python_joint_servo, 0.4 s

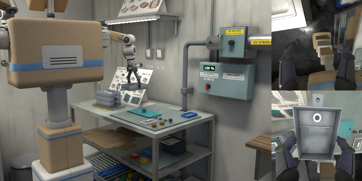R joints 102 21 98 125 70 -5 -54, 158 -585 182, 0 -14 -99, -100 3 0, 103, tips 0 -61 146, 0 58 147. L joints 142 1 -129 82 -61 55 -103, 431 124 398, 0 0 -100, -1 -100 0, 126, tips 0 75 146, 0 -74 147. Torso joints 637. Base. Camera -1263 429 458, 80 -58 -18, -59 -81 -1
right.servo_j([1.781, 0.363, 1.702, 2.178, 1.219, -0.084, -0.935])
right.gripper.move(0.103)
right.move_thumb(0.000, -0.061, 0.146)
right.move_index(0.000, 0.058, 0.147)
left.servo_j([2.472, 0.019, -2.247, 1.429, -1.066, 0.955, -1.801])
left.gripper.move(0.126)
left.move_thumb(0.000, 0.075, 0.146)
left.move_index(0.000, -0.074, 0.147)
torso.move(0.637)
base.move(0.000, 0.000, 0.000)

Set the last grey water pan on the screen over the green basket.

right.servo_j([1.949, 0.198, 1.666, 2.312, 1.204, 0.008, -1.476])
right.gripper.move(0.088)
right.move_thumb(0.000, -0.026, 0.145)
right.move_index(0.000, 0.006, 0.140)
left.servo_j([2.473, 0.018, -2.247, 1.427, -1.066, 0.957, -1.801])
